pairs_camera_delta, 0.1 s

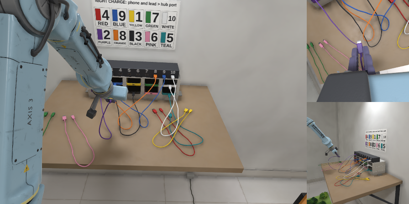R -165 -10 780, 2 38 92, 99 12 -8, 11. Camera 609, 5 -83 -56

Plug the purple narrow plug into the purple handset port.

position x=-47 y=-6 z=+18 rotation rx=+0.3 ry=-4.5 rz=-3.1 grip=-11
